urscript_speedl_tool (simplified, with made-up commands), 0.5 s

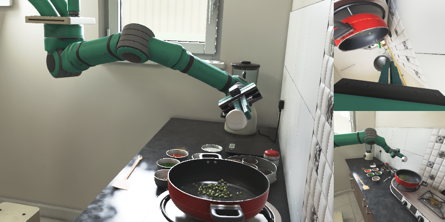R 226 255 970, -9 10 -99, 83 -55 -13, 6. Camera 579, 1 25 97, 100 -3 0

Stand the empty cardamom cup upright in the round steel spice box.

speedl(in_tool([0.095, 0.017, -0.128, 0.41, 0.55, 0.24]), a=5)
rq_move(255)
